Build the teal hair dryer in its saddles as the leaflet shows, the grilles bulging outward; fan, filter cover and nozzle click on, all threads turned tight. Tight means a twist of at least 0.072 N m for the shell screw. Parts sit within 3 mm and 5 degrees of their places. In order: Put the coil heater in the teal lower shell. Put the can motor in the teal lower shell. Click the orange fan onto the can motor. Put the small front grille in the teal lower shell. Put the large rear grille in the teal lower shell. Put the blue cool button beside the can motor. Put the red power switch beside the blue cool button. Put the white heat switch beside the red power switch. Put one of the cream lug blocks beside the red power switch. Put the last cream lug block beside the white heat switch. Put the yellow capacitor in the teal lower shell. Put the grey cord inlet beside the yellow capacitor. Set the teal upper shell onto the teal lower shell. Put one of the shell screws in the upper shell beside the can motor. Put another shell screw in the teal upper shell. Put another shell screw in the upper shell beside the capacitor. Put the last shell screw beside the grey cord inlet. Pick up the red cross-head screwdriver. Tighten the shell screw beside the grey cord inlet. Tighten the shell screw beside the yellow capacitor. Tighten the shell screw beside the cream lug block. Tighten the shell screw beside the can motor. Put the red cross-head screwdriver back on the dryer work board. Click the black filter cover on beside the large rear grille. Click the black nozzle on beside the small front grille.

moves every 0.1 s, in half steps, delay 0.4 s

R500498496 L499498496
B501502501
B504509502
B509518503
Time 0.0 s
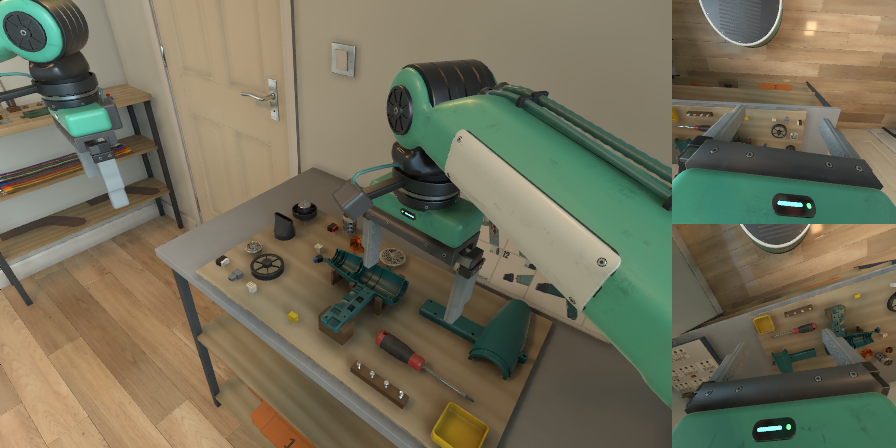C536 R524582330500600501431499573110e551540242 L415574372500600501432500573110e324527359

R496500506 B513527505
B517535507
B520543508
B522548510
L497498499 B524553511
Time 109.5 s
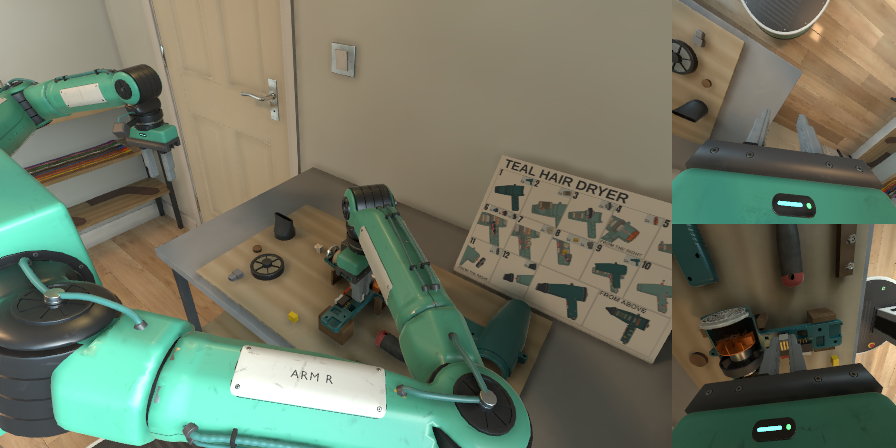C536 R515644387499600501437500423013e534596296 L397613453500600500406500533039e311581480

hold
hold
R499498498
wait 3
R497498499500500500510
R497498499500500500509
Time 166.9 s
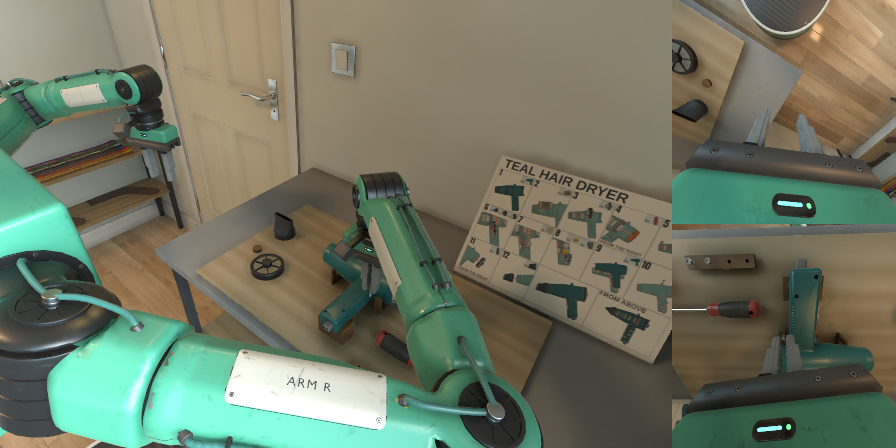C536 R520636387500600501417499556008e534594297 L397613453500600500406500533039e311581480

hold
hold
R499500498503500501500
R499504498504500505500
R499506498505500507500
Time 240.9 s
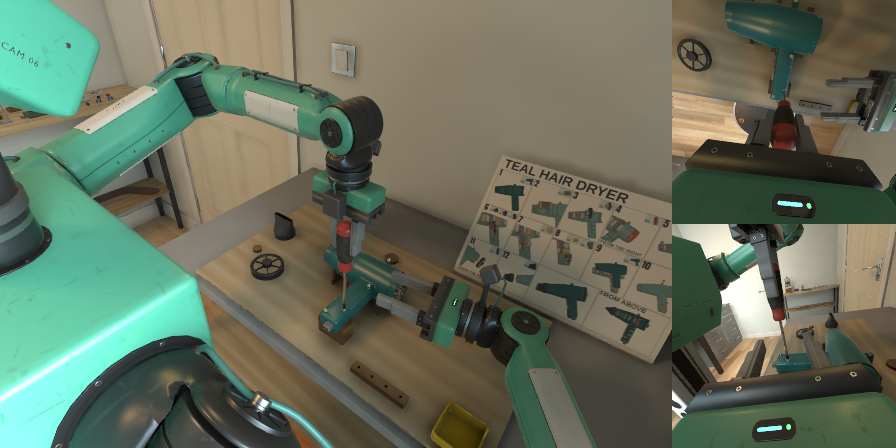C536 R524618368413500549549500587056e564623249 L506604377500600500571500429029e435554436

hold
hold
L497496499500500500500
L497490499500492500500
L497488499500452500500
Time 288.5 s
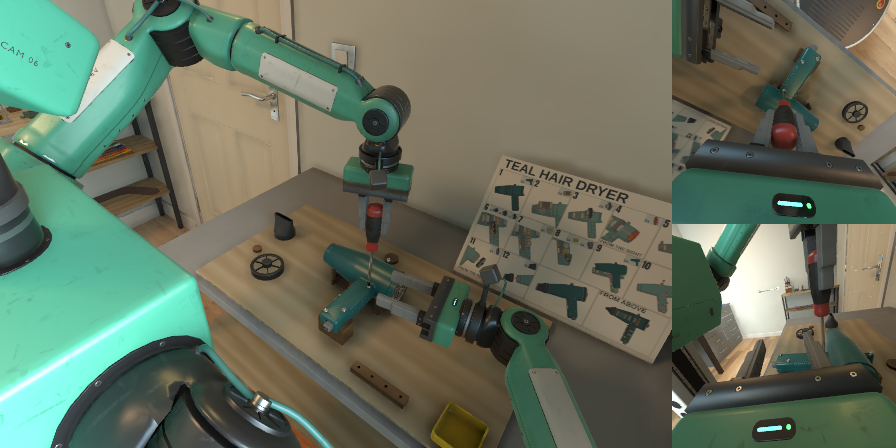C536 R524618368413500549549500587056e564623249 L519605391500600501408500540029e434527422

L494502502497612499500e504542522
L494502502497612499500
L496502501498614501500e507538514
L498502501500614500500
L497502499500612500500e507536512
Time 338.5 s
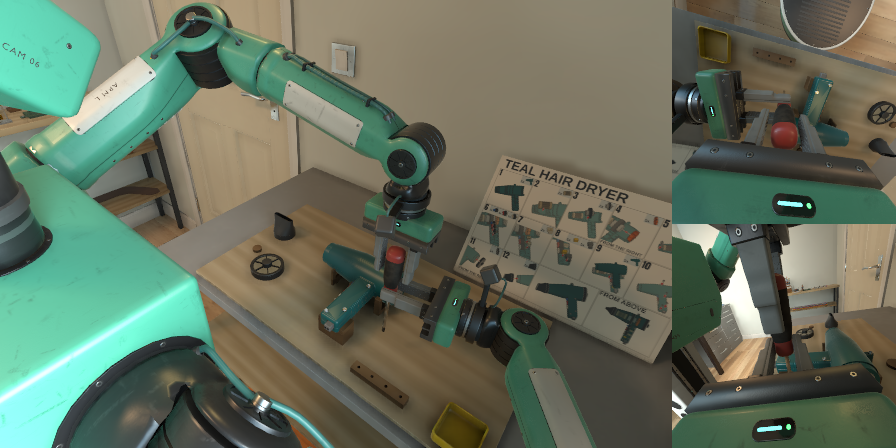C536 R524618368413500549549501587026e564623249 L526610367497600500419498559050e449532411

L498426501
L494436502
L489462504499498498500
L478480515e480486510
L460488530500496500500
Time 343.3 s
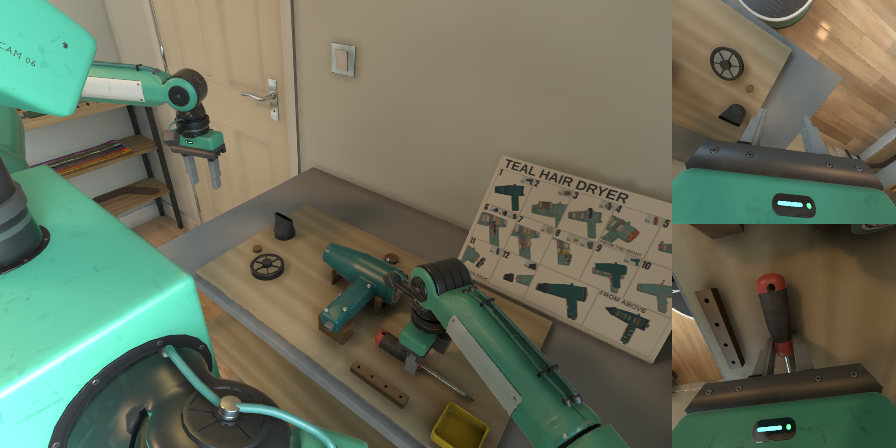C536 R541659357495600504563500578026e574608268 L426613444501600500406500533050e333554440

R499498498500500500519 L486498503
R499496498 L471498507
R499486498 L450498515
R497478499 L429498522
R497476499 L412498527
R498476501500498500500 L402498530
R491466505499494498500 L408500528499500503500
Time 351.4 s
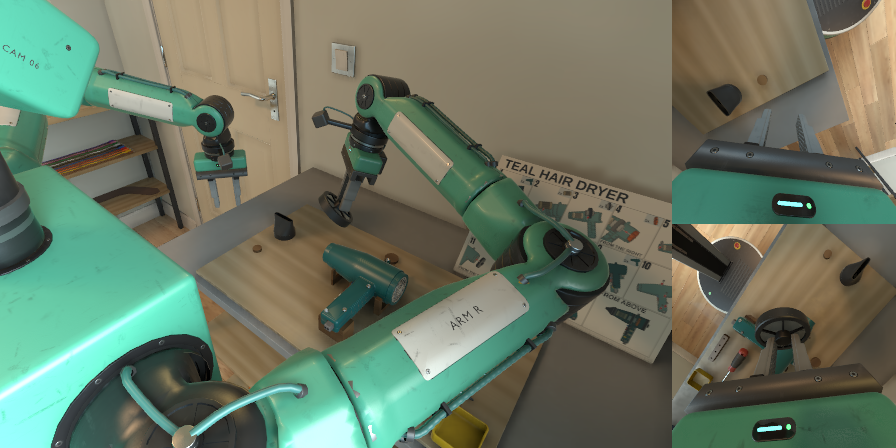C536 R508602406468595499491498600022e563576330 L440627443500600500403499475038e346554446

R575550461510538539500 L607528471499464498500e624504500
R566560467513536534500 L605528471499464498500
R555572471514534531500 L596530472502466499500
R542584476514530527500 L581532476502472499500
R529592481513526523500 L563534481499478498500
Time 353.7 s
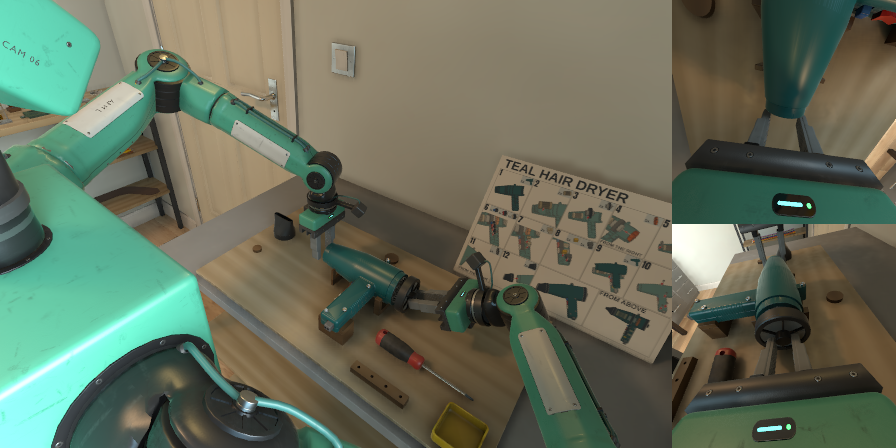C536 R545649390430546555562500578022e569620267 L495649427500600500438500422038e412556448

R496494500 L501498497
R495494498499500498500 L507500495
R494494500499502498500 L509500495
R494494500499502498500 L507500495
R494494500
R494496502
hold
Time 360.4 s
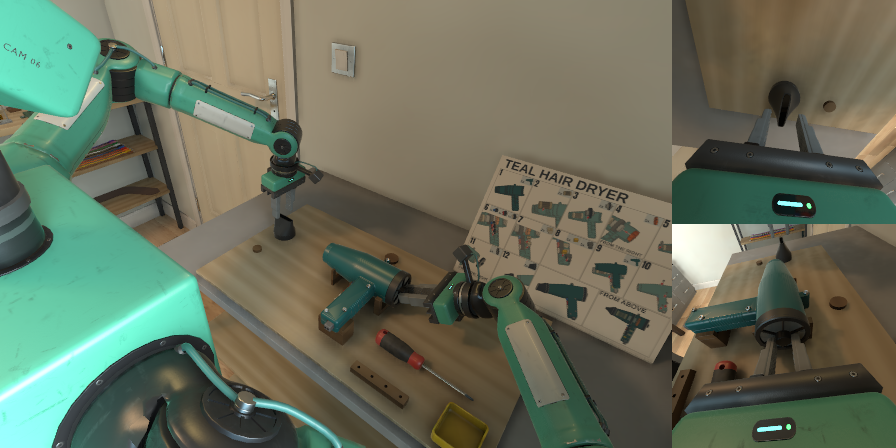C536 R540648393432548555563499578022e570620270 L467641459490599509437500423038e387552452

L497510499504500505500
L499522496507500508500e527524505
L499536498511500513500e536532506
L499544498512502515500e549524501
L501544497512502515500e553528499
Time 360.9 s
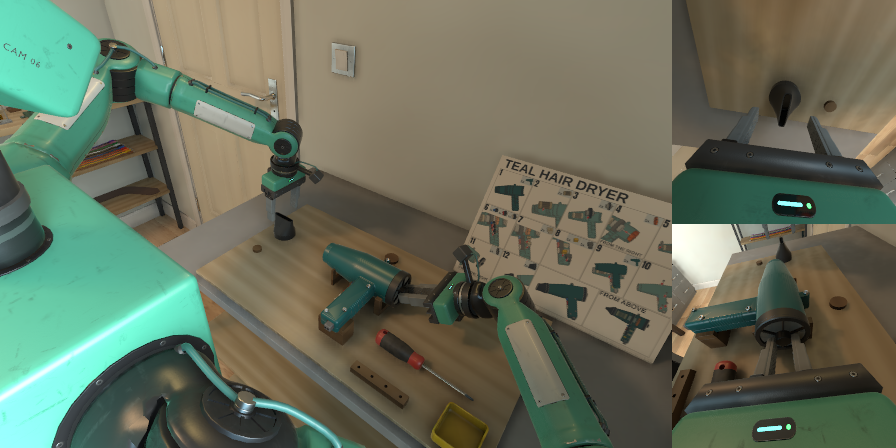C536 R540648393432548555563499578022e570620270 L467642459489599509437500423073e387552452

L499540498511500513500e541538502
L497532499507500508500e525538504
L497522499503500503500
L497512499
L497506499
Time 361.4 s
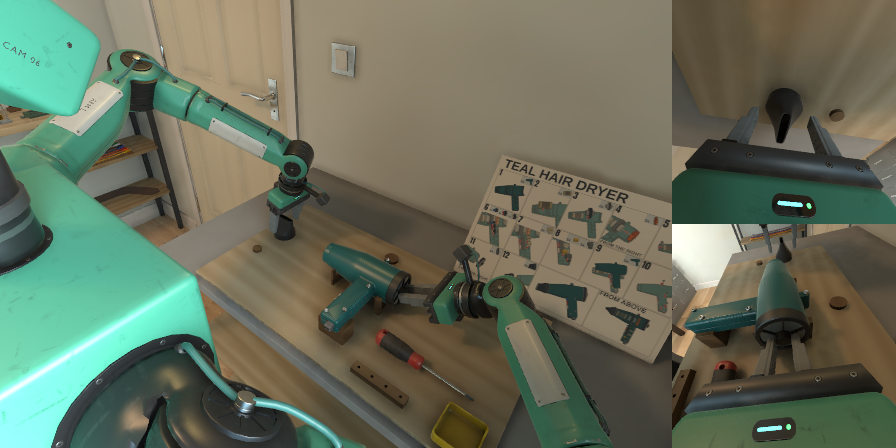C536 R540648393432548555563499578022e570620270 L468652459477596519436500423073e397558452

hold
hold
hold
hold
L498498501500500500476
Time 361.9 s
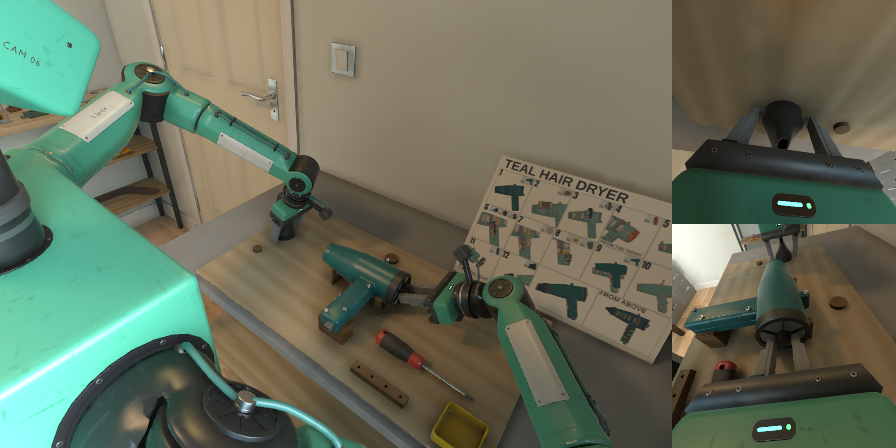C536 R540648393432548555563499578022e570620270 L468658459474594522436500423073e400563453

hold
L497498499
hold
hold
hold
L497490499
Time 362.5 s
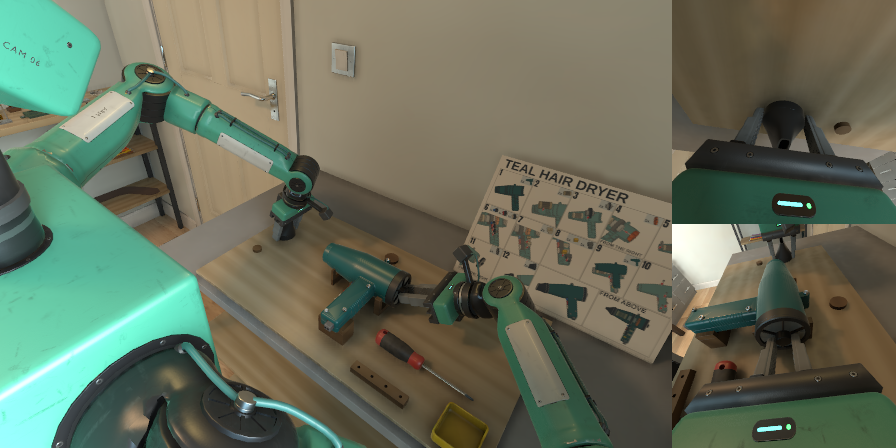C536 R540648393432548555563499578022e570620270 L468658459473594522436500423059e400564453

L497482499
L497480499
L499480498499500496500
L506478493492500490500
L510476486485500484500
L517478477477498472500
L524480467469498463500
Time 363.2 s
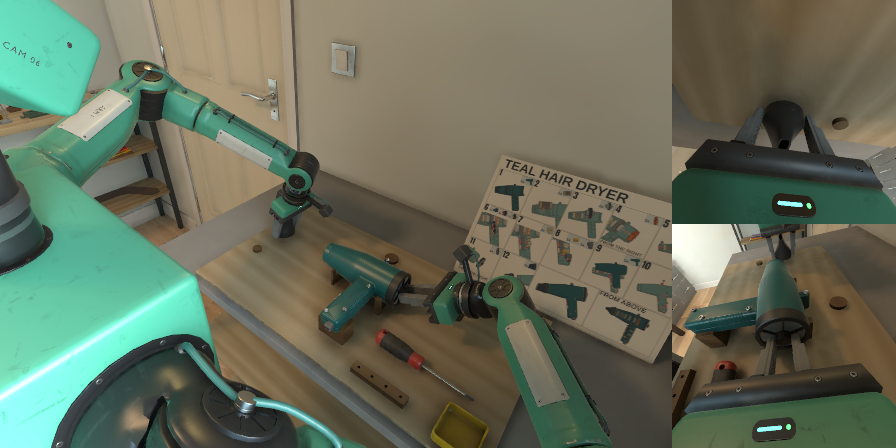C536 R540648393432548555563499578022e570620270 L468655459474594522436500423059e399562453

L528484462464500456500e435532509
L533488458460500451500e428542508
L534488460460498449500e434554506
L534488460459498447500e437562502
L535490457457498448500
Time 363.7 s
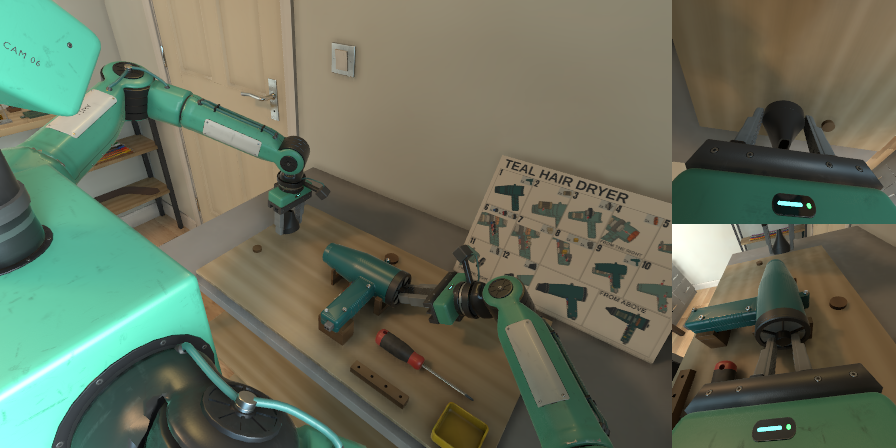C536 R540648393432548555563499578022e570620270 L473649453498600501437500423059e384566455

L533492458458498450500
L533492458460498449500
L535492457460498449500
L533494458463498452500
L531498463467498459500
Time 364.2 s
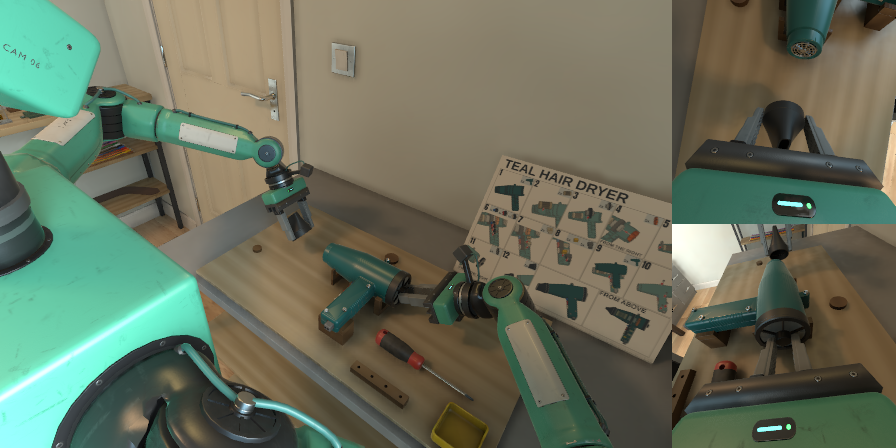C536 R540648393432548555563499578022e570620270 L482646442539586468437500422059e370578455

L525504469476498471500
L521506475484498480500e511548489
L515506484
L508506488499500496500
hold
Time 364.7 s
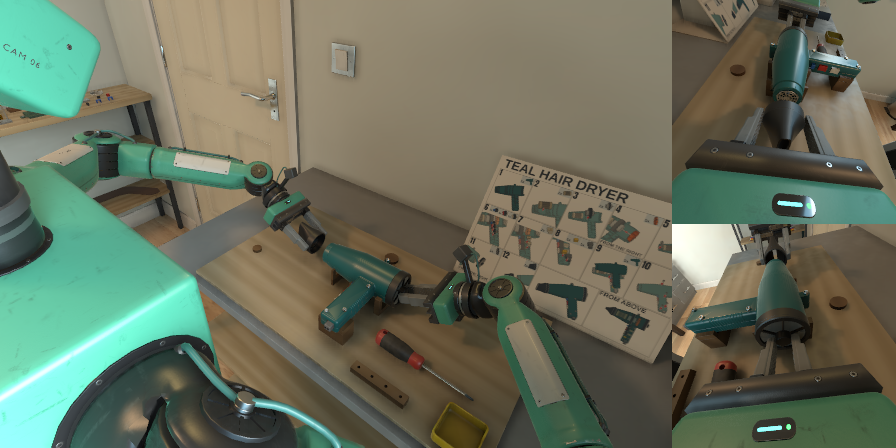C536 R540648393432548555563499578022e570620270 L492645431570545444437500422059e362603452

hold
hold
L499498498
L503498497502502499500
L506496493
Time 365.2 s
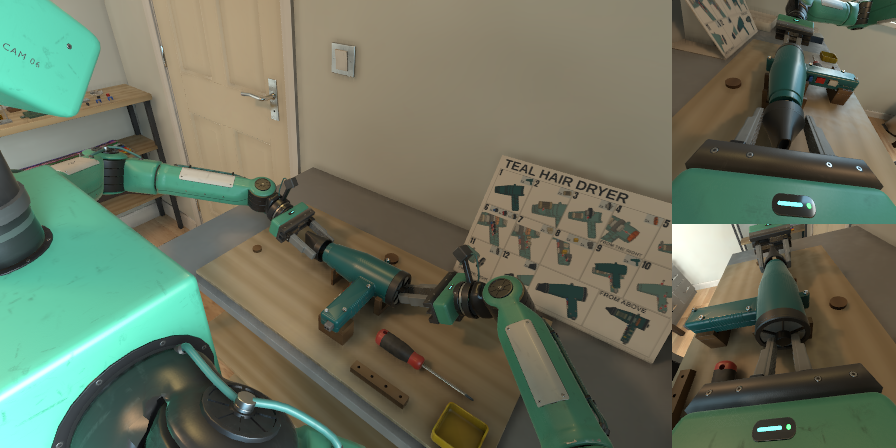C536 R540648393432548555563499578022e570620270 L496646427574534442438500421059e364609450

L506496493502502499500
L504498494
L502498495
hold
hold
hold
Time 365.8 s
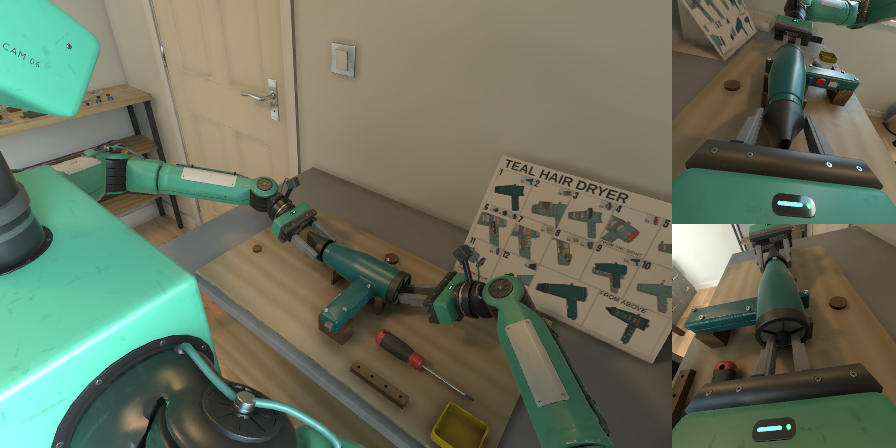C536 R540648393432548555563499578022e570620270 L497646427573534441437501422059e365609451

L499498498
L502498495
L506498493
L506498493
L506498493
L505498492
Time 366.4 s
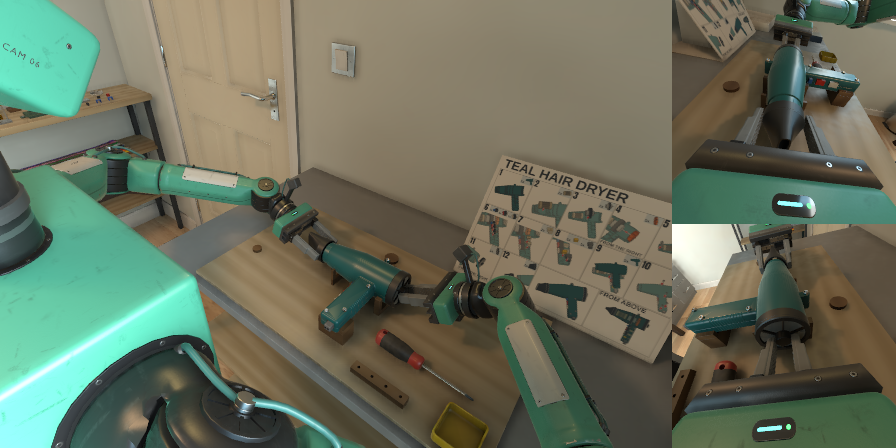C536 R540648393432548555563499578022e570620270 L498646426573534441437501422059e366610451

L505498492
L506498493
L504498494
hold
hold
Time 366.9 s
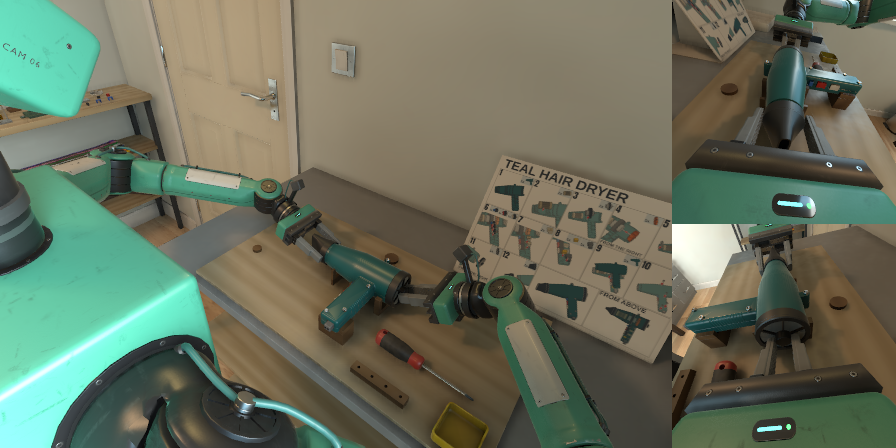C536 R540648393432548555563499578022e570620270 L500646424573534441437501422059e368610451

R493498503 L504498494
R491498505 L507498491
R488498507 L511498489
R485498510 L514498486
R483498511 L515498484
R480498514 L519498482
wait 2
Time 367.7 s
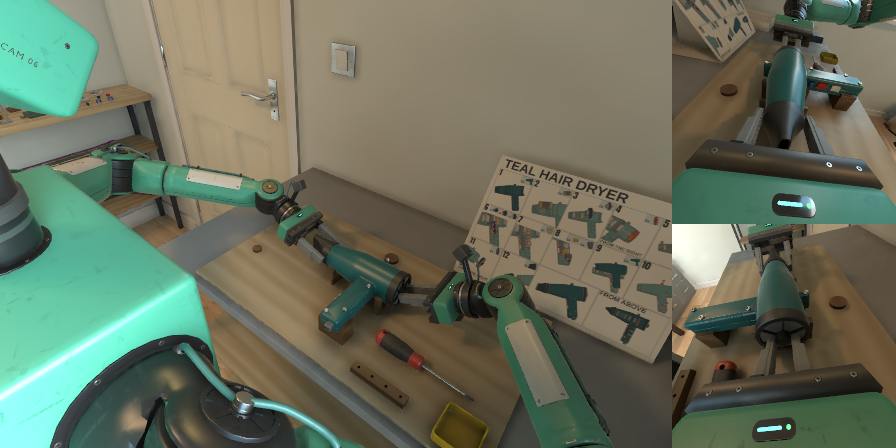C536 R540648393432548555563500578022e570620270 L501646424573535441437501422059e369610451

L516496481497500497500
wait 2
R483498511 L511496485
R488498507 L507496489
R491498505 L502496493
R494498502 L499496496
R496498501
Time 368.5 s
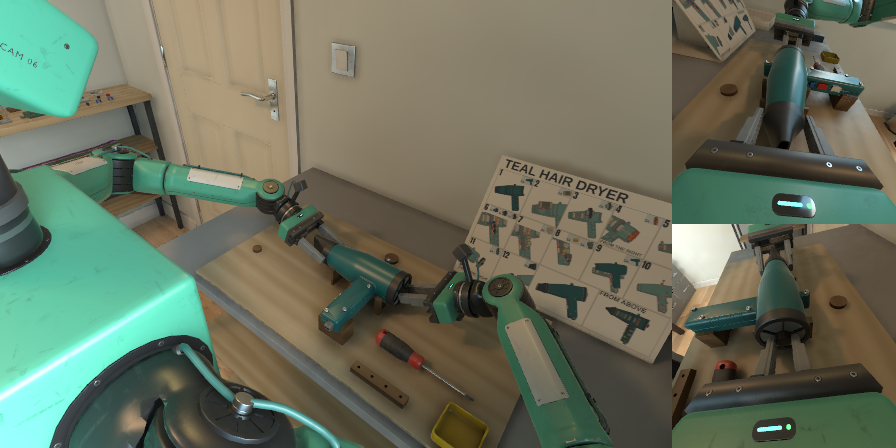C536 R540648393432549555563500578022e570620270 L501646423573536442437501422059e369610451

L499498498
hold
hold
R496498501500500500518 L499498498500500500517
hold
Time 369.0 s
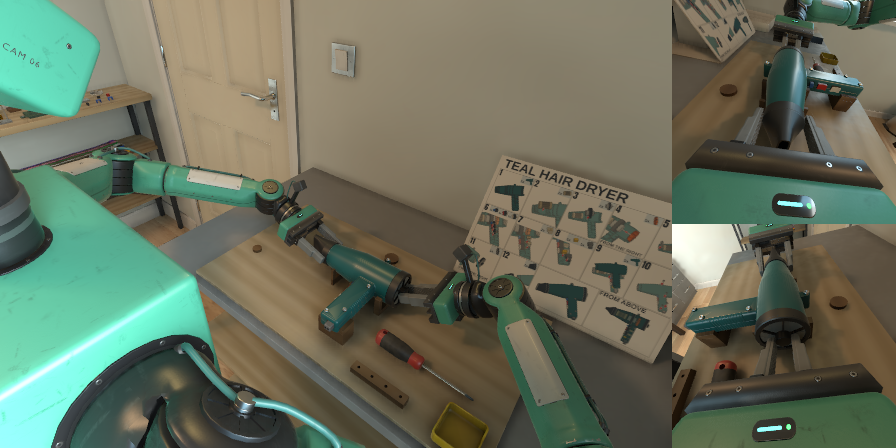C536 R540648393432548555563500578022e570620270 L501646423573534441437501422059e369610451

hold
R497498499
R499492498 L496492500
R503482497 L493482503
R504476494 L491476505
R504478494 L493478503
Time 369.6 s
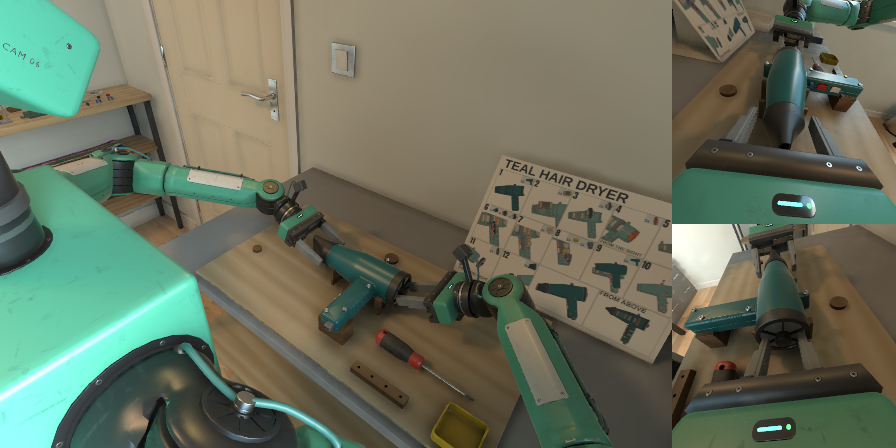C536 R540648393432548555562500578040e570620270 L501646423573534441437501422076e369610451

R507474491499500498500 L491476504503500501500
R513464484499500496500 L484468508506500504500e490464508
R523452470495500491500 L469456514511502513500e485436512
R531444456488500485500 L455446517517502523500
R536444448484500480500 L448444520524502529500
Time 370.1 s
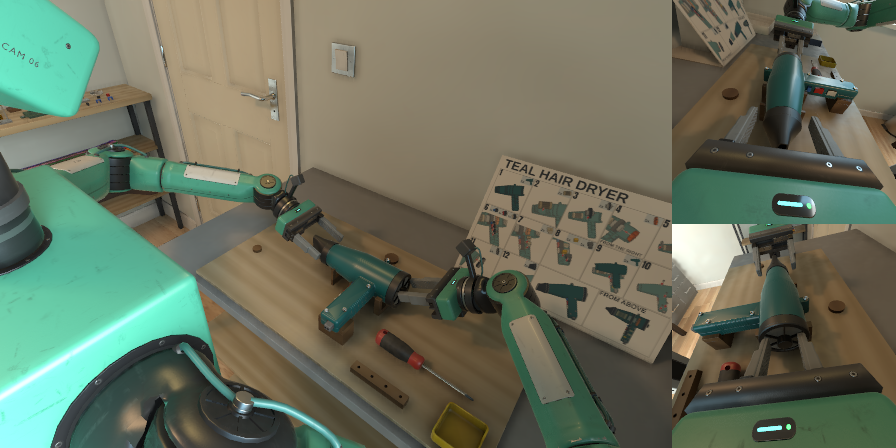C536 R541644392432548555563500578040e570618269 L500642424573534441437501422076e367608451

R537450445482498479500 L448450520525502533500
R534460453484498480500 L456462519522502530500
R522472468489498487500 L466474513517502522500
R513484482493500492500 L479484508511502511500
L492492501504500505500
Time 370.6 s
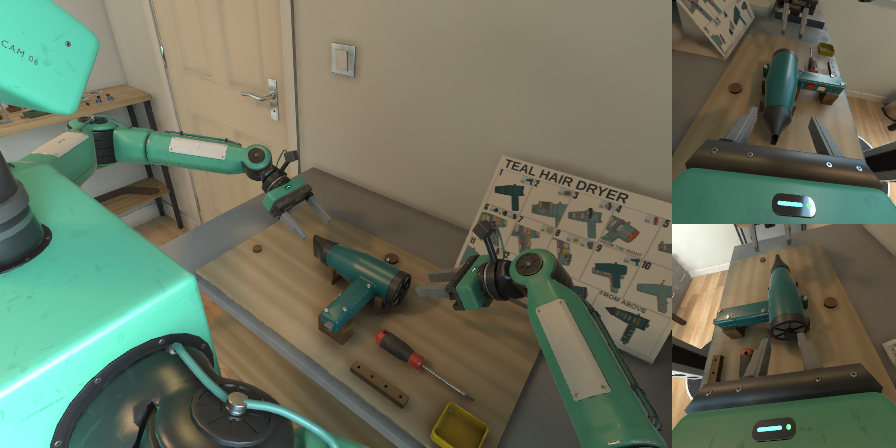C536 R548631383438559551563499578040e573608263 L490630428566553447436501423076e362589454

hold
L499498498
hold
hold
hold
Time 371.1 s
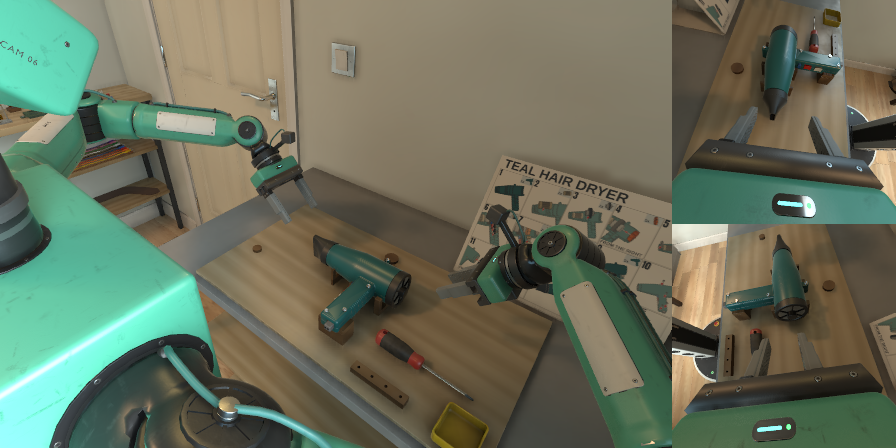C536 R553625375445571544562500578040e574601260 L483624432555570455436500423076e360578454

hold
hold
hold
hold
hold
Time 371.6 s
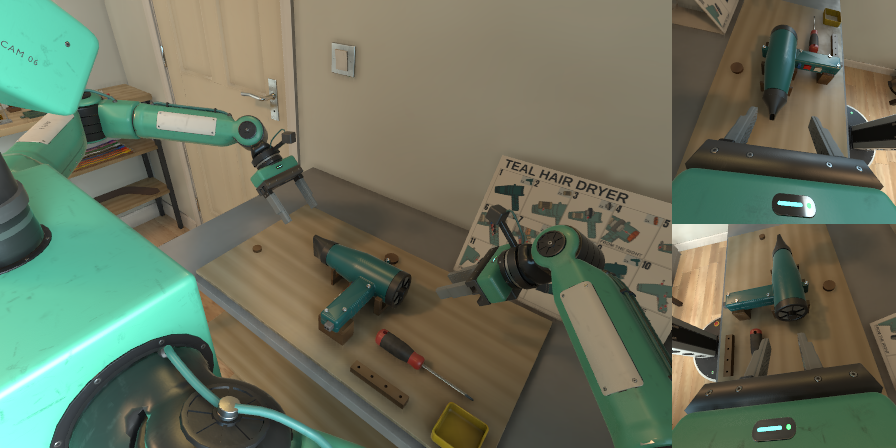C536 R553625375444571544562500578040e574601260 L483624432555570455436500423076e360578454

hold
hold
hold
hold
hold
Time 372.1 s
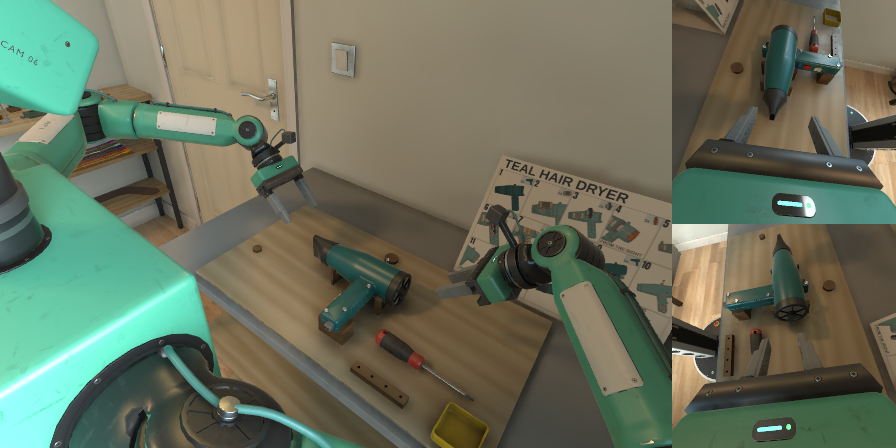C536 R553625375444571544562500578040e574601260 L483624432555570455436500423076e360578454

done
